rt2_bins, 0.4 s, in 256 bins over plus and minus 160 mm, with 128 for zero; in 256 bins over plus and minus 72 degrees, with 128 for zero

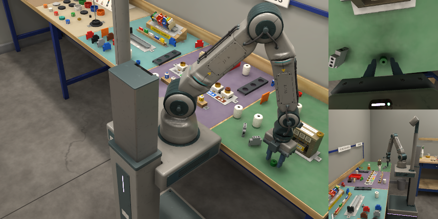R 295 -295 23, 1 -1 -100, -4 -100 1, 40. Base. Camera -634 -677 968, 53 58 -62, 75 -66 3

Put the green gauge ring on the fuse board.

0 128 128 129 128 128 127 254 128 128 128
